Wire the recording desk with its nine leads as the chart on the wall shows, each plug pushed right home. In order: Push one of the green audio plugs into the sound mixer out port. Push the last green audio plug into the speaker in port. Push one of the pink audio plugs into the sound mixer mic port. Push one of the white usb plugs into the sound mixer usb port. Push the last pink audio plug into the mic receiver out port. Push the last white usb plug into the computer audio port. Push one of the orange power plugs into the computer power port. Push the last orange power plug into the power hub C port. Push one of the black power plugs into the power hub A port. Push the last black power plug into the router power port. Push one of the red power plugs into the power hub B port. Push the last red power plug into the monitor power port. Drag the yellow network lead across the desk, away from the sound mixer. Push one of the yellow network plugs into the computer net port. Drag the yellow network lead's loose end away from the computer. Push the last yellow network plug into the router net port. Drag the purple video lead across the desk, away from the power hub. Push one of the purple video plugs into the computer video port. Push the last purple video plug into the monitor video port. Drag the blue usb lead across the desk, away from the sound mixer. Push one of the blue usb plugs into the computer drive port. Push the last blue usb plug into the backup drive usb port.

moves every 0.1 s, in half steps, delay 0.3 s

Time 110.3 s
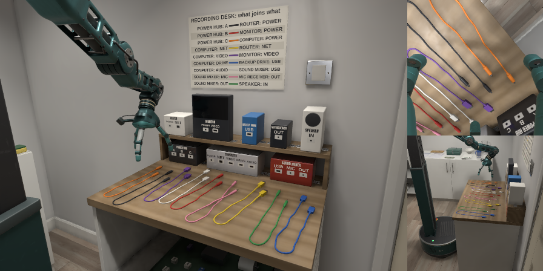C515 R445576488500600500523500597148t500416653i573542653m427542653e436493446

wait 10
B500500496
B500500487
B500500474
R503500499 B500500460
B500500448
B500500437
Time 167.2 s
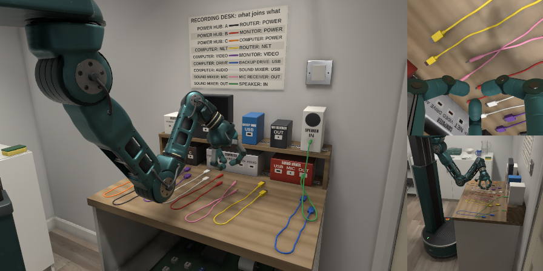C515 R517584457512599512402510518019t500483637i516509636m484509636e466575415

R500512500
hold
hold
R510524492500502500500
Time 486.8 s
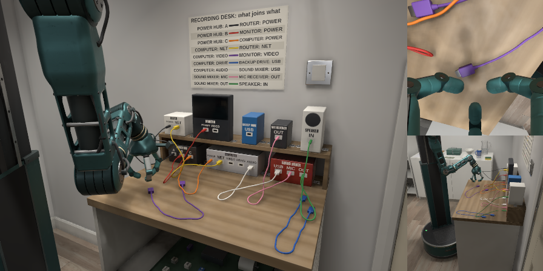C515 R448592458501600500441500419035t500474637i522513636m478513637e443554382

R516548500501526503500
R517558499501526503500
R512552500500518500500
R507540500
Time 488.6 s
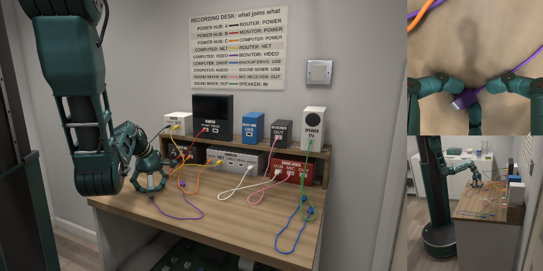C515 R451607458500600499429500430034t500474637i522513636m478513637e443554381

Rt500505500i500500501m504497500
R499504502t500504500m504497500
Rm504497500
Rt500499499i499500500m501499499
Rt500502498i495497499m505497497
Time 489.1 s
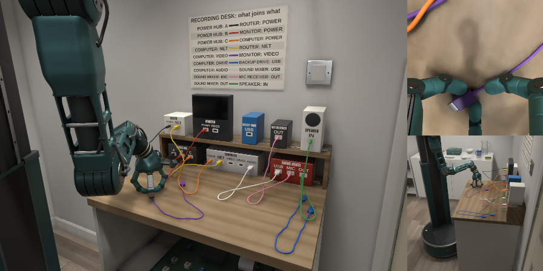C515 R451607458500600499429500430026t500480637i520512636m482510637e443554381

Rt500505497i492495497m508495495
Rt500507497i491495496m509495494
hold
R500504500508502502500t500507496m510494494
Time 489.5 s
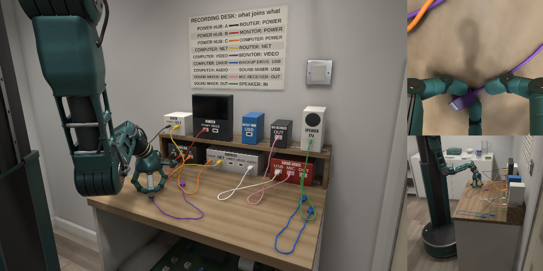C515 R451607458500600499429500430025t500480636i520511635m483510637e443554381

R500504500520502505500i497498499
R499504497528500507500
R499504497530500508500
R498506499532500510500
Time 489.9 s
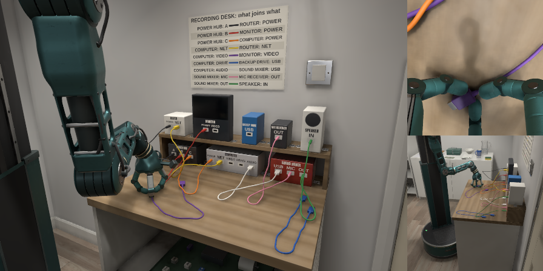C515 R451607459499600503428501431019t500480636i513507632m483510637e444555377

R500508500534500509500
R497508501528500507500t500508495i498499500m511494493
R499508502
R498504503
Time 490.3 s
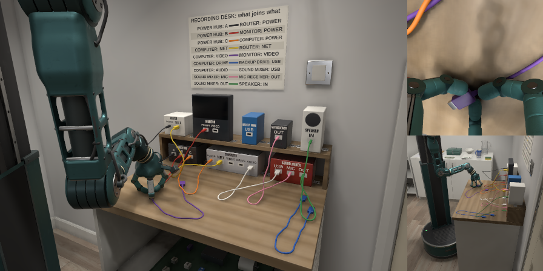C515 R451606459494597524428512432019t500480637i512507631m484510637e444556366

R498492503
R498476503
R499460502
R500460500
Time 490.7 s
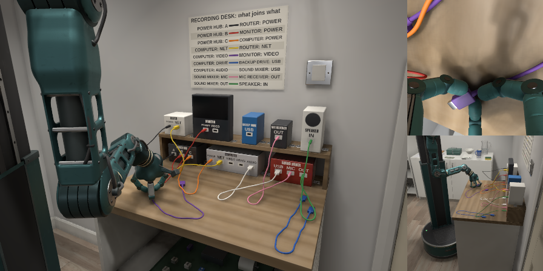C515 R451606459492594532428517433018t500480637i512507631m483510637e445556363

R500476500
hold
R500500500
hold
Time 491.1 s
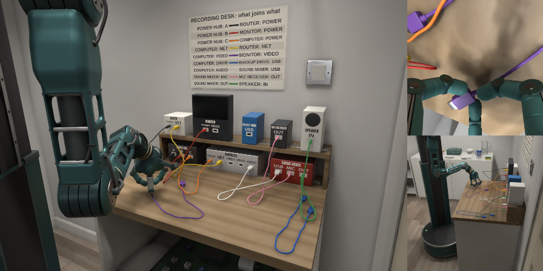C515 R451599459492594533427517433017t500480637i510506631m483510637e445556363

R500476500500504500500
R500432500500514500500
R507400497500522500500
R520396491497528501500
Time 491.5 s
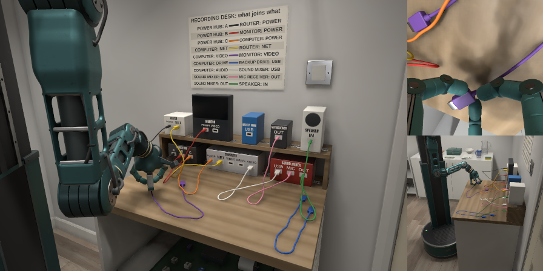C515 R451598459491594533427517433017t500480637i510506631m483510637e445556363

R543424479497528501500
R573464464497528501500
R594498451498526499500
R601514448498524499500
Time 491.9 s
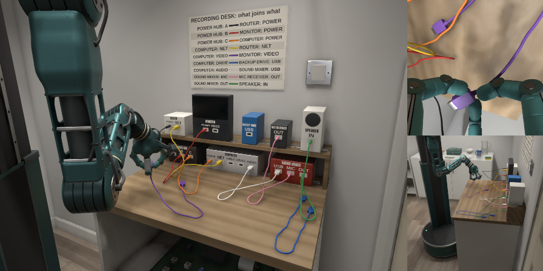C515 R453579458496594534418516446017t500480637i510506631m483510637e444556369

R600518450498524499500
R599520452498524499500
R598520472498524499500
R597518505498526499500
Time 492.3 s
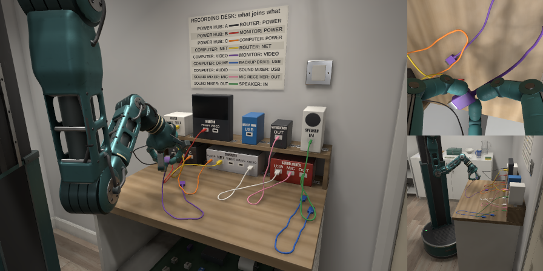C515 R472579448502594533409515461017t500480637i510506631m483510637e444556363

R587514545498524499500
R571510577498520499500
R559506596499518497500
R552504601499516497500
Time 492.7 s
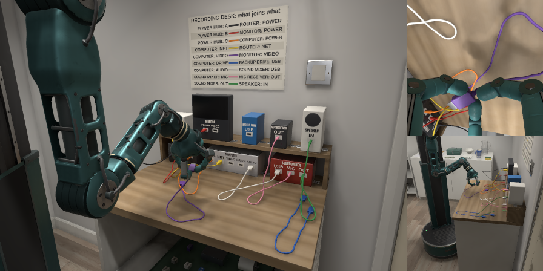C515 R490582444506595531404515475017t500480637i510506631m483510637e445556366

R549504601499516497500
R550504600498516499500
R547502593500514500500
R541502583501514498500
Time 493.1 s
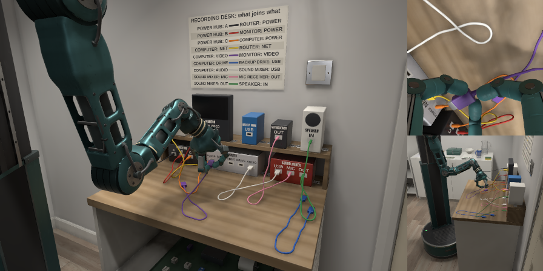C515 R503584461511595529402515488017t500480637i510506631m483510637e454553385

R535502570501510498500
R528500559
R525498548
R519500539
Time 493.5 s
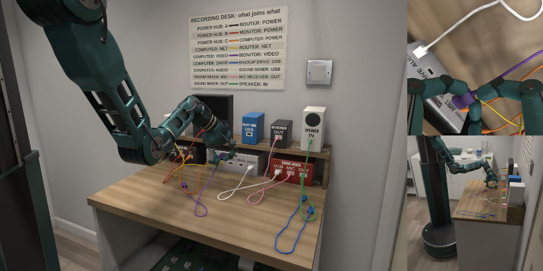C515 R514585482514595527401515499017t500480637i510506631m483510637e463542408

R517500531
R514500527
R511498521
hold
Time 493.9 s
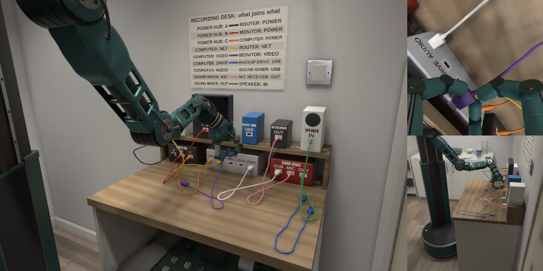C515 R519585490514595527401515500017t500480637i510506631m483510637e466537415

R501500503500502500500
hold
hold
hold
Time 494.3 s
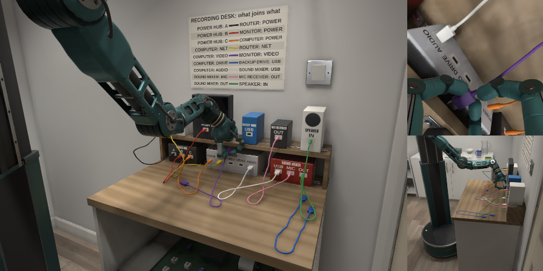C515 R521585495515595527401515500017t500480637i510506631m483510637e468533419

R499492497
R499486497
R498482499
R500484500
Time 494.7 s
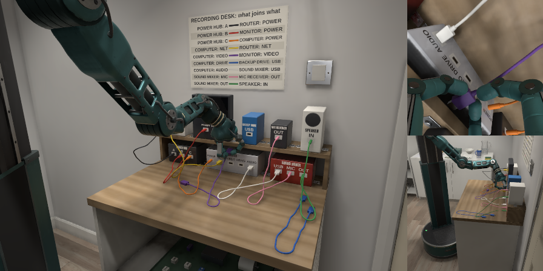C515 R521585495515595527401515501017t500480637i510506631m483510637e468533419

R500482500
R500482500
R500488500
R500494500t500509495i499500501m512493492
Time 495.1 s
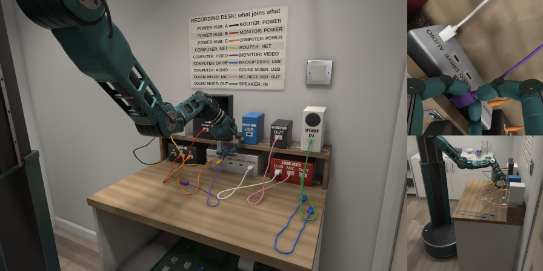C515 R520582494515595527401515501017t500480637i510506631m484509637e468533419

hold
hold
R496504491
R491508483
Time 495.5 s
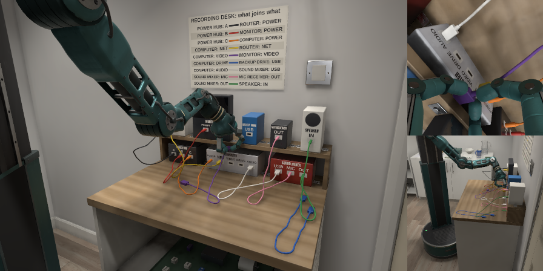C515 R520581494515595526401515501016t500480638i509505631m484509638e468533419

R484510467
R480508463
R484506472
R493502489
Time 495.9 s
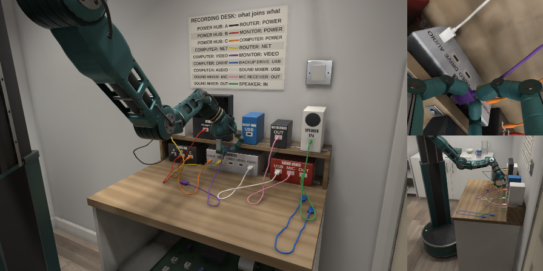C515 R519582491515595527401515501016t500480638i510506632m484509638e467536415

hold
hold
hold
hold
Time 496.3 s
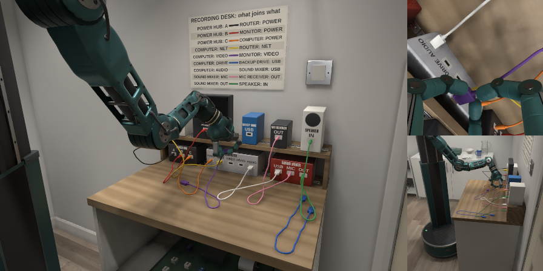C515 R517582488515595527401515501016t500480638i509505632m484509638e465539412

R499504497
R497532493493500503500
R494560490487500506500
R496566495487500506500
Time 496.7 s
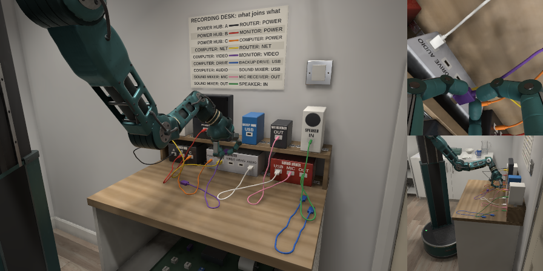C515 R517582488515595527401515501016t500480638i509505632m484509638e465539412

R501554503490500506500
R509540517
R513526524
R509514520
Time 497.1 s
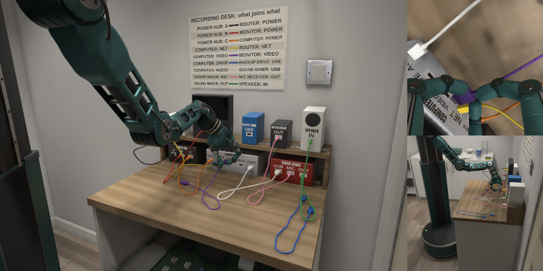C515 R516593486511597520401512500016t500480638i509505631m484509638e466537414

hold
hold
hold
hold
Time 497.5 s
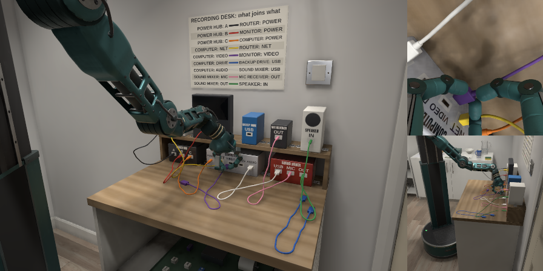C515 R518598490510598518401510499016t500480638i509505631m484509638e468532420

R503498507497500501500
R506496510496500502500
R507494516496500502500
R508498514496500502500e512476526
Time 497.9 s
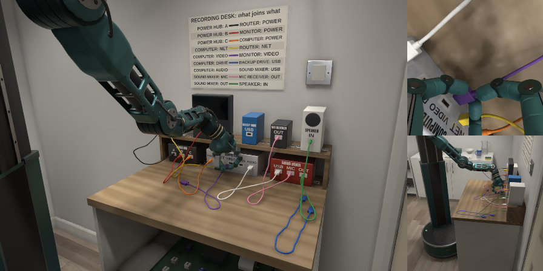C515 R518598490510598518401511499016t500480638i509505631m484509638e468532420

R507500511496500502500e509480520
R505500508
R504502505
R504502505
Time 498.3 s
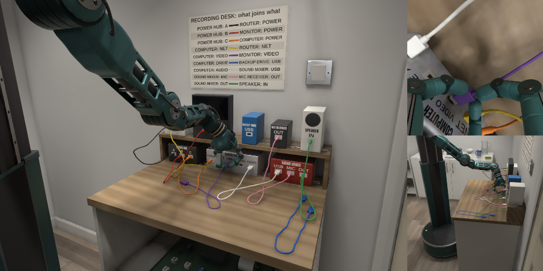C515 R519597493508598515400509499016t500480638i509505631m484509638e471526425

hold
R502500504
hold
hold
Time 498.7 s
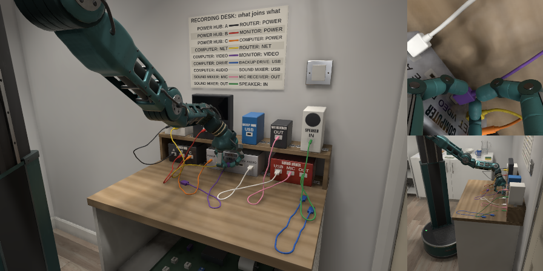C515 R520597493508599515400508499016t500480638i509505631m484509638e472524426

R501502505505500496500
R501502505510500492500
R501502505514500492500
R501502505513500494500
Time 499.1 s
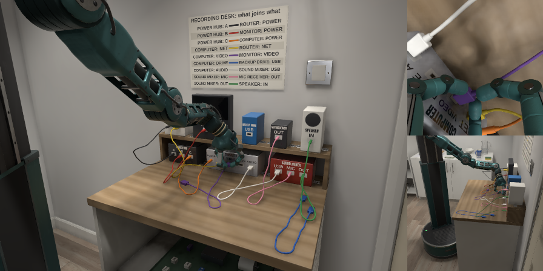C515 R520597493508599515400508499016t500480638i509505631m484509638e472524426

R501500505508500495500
hold
hold
hold
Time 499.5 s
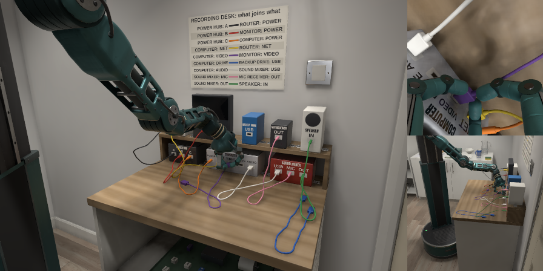C515 R520598493513596523401513500016t500480638i509505631m484509638e469531421

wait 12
Rt500512493i495497498m515491489
Rt500519487i487493491m523487480
Rt500525480i481489482m530483469
hold
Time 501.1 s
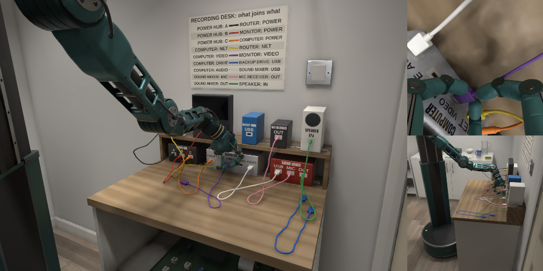C515 R520598493513596523401513500017t500480638i510506632m484509638e469531421

Rt500526479i481489483m531482469
R501502505
Rm531482468
R505502508
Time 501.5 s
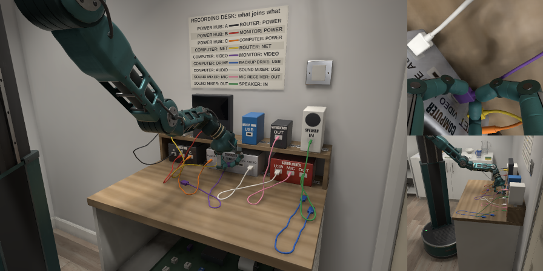C515 R520597493513596523401514500015t500481638i509505631m483510638e469531421

R506502510
R506502513
R506502513
R506502513
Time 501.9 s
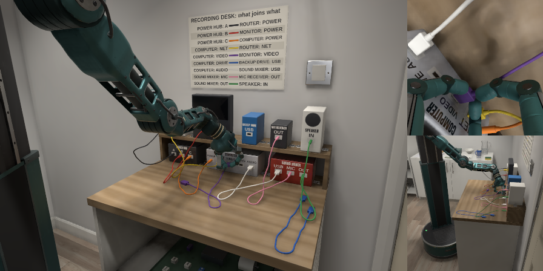C515 R520597494514596523401514500015t500481639i508505631m483510639e469531421

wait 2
R508500514
R509500517
R509498520
R509500517
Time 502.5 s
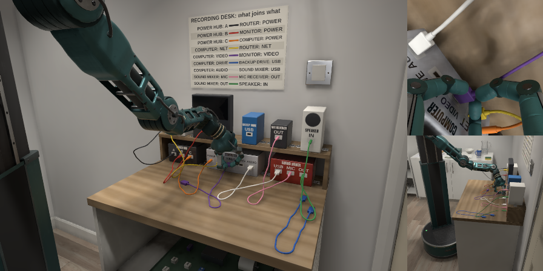C515 R520597494513596523401514500015t500481639i508505631m484510639e470530422

R508500514
R508502514
hold
R508500514
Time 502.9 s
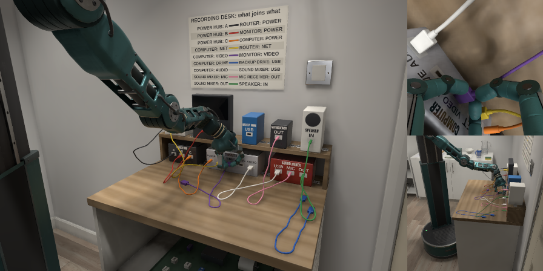C515 R521597495513596523401514500015t500481639i509505631m484510639e470528423

hold
hold
R506500510
R503500507
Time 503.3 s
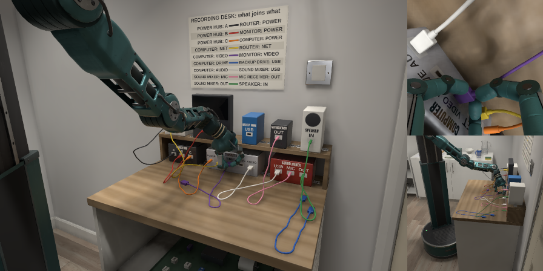C515 R521597495513596523401514499015t500481639i509505631m484510639e470528423

R501500503
R500500500t500527478i481489482m532482467
R498500499
hold
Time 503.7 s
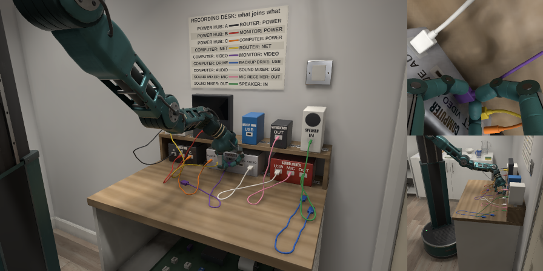C515 R521597495513596524401514499015t500481639i508505631m484510639e470529422

hold
Rt500525479i483490485m531482470
Ri492495492m531482469
Rt500519485i505503505m524486478
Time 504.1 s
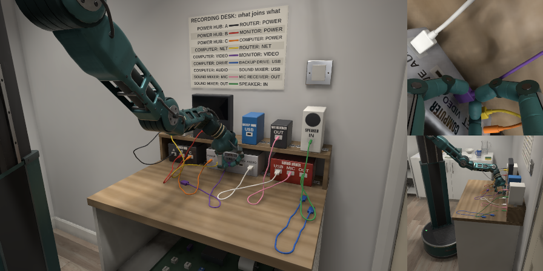C515 R521597494514596524401514500013t500481639i506503630m483510639e469530422

Rt500506493i519511516m509495491
Rt500497497i527516519m498501497
Rt500496497m496502497
Rt500496498i517510508
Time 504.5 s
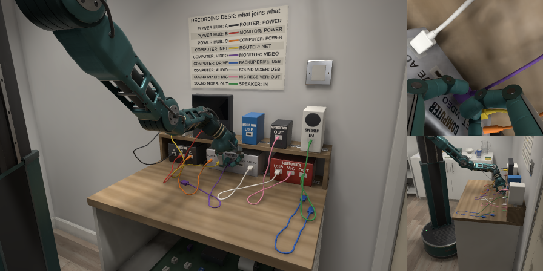C515 R521597494513596524401514500013t500481639i494497619m483510639e469530422

Rt500497500i512507505
Rt500499500
R501500498t500501501i506504503
R499496497
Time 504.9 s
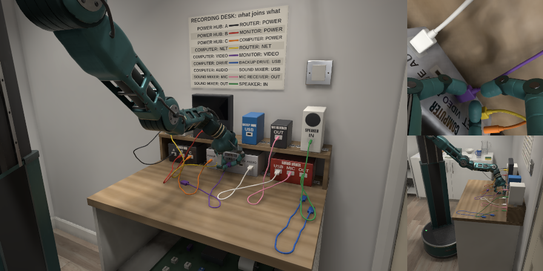C515 R520597495513596524401514500028t500477636i518511635m480511636e469530422

R497490493i502501501
R492486486
R488486477i497498499
R488488465i495497498
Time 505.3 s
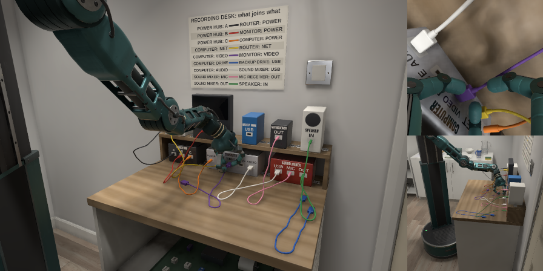C515 R520597495513596523401514500033t500477637i524514638m480512636e469530422

R488492453
R490496443
R489500444
R494500464
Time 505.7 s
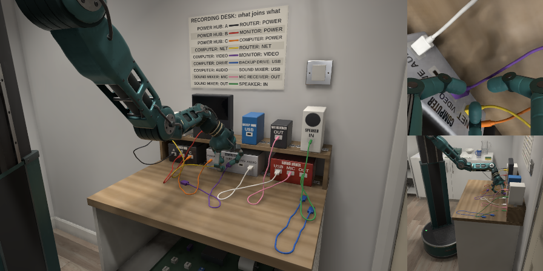C515 R518594490513596524401514500031t500477637i523513638m480512636e467536416

R497500486
hold
hold
hold
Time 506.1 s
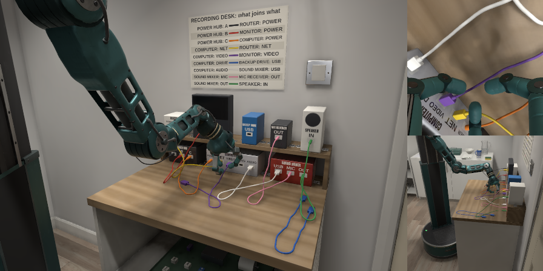C515 R516594480513596524401514500029t500478637i520512637m480512636e463543406

hold
R501498498
R503498499
hold
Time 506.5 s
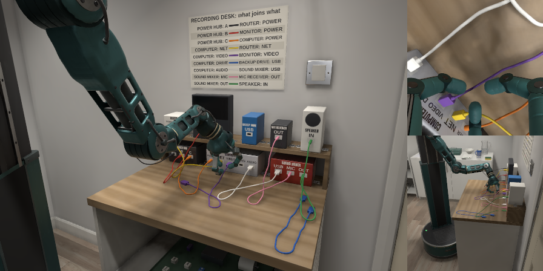C515 R516594480513596523401514500029t500477637i520512637m480512636e463543406

hold
hold
R469488477490498506500t500503500i497498500m502499501
R439480454479496511500t500501499i498499499m501499500
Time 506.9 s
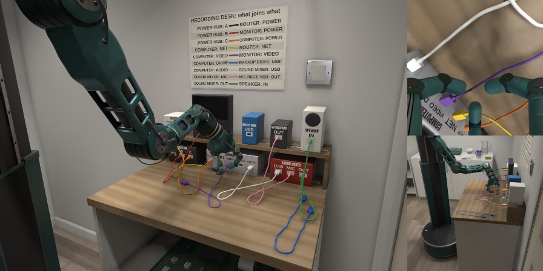C515 R517594480513596523401514500029t500477637i520512637m480512636e464543406

R420484443476494513500t500503498i495497498m504497498
R418498442476494513500t500502500i498499500m503498500
R418510442477494512500t500501499i498499499m503498499
R424516448479494511500t500500501i500500501m500500501
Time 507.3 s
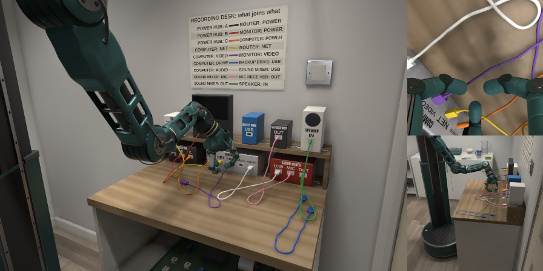C515 R509591474509598515400509497026t500479636i518510636m481511636e460546404

R451514466486496508500t500501499i498499499m502499499
R480506486t500503498i495497497m505497497
Rt500500501i500500501m500500501
Ri502501502
